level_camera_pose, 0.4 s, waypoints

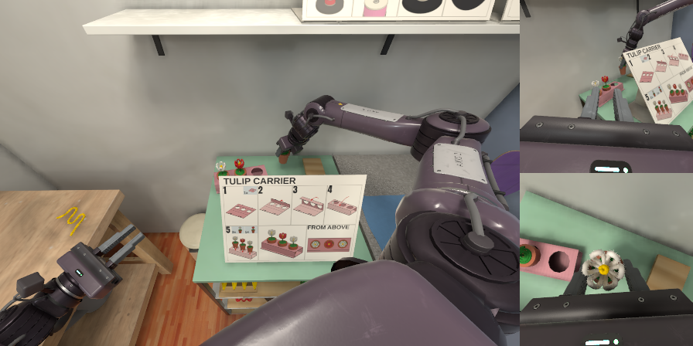R 104 540 616, -22 89 41, 88 0 47, 53. L -297 435 201, 56 1 83, 80 24 -55, 22. Base. Head -32 47. Camera 1543, 0 74 67, 100 0 0
R526635404478589541588500547053 L426609300556501583580524445022 B500500500 E500500

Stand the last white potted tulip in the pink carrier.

R497636395470588536577500564044
